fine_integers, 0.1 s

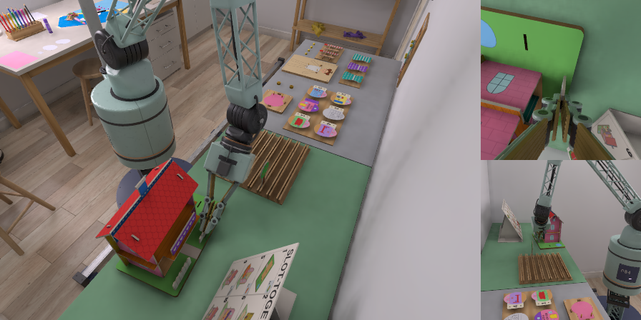R 12 -679 58, -58 -31 -76, 59 -80 -12, 3. Base. Camera -133 -1080 790, 37 57 -73, 85 -52 2
1237,-67913,5833,26906,9444,-10469,300,0,0,0

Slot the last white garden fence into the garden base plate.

1320,-68043,5642,26909,9439,-10447,0,9,8,-3
